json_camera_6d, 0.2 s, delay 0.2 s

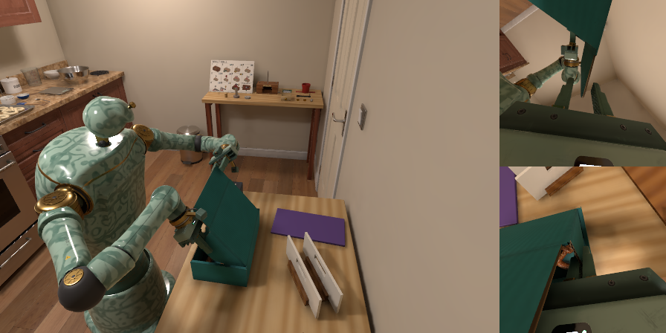R -130 257 902, 53 76 36, -17 52 -84, 2. L -117 16 1055, -14 52 -84, 77 -48 -43, 34. Base. Camera 842, -1 -85 -53
{"right": {"position": [-0.130, 0.257, 0.902], "rotation": [0.829, -0.382, -0.408, -0.173, 0.519, -0.837], "gripper": 0.002}, "left": {"position": [-0.117, 0.016, 1.055], "rotation": [0.628, 0.707, 0.327, 0.765, -0.483, -0.426], "gripper": 0.034}, "base": [0.000, 0.000, 0.000]}

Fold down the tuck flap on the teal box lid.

{"right": {"position": [-0.129, 0.259, 0.902], "rotation": [0.835, -0.373, -0.405, -0.176, 0.517, -0.838], "gripper": 0.004}, "left": {"position": [-0.117, 0.020, 1.049], "rotation": [0.627, 0.707, 0.327, 0.765, -0.483, -0.426], "gripper": 0.000}, "base": [0.000, 0.000, 0.000]}
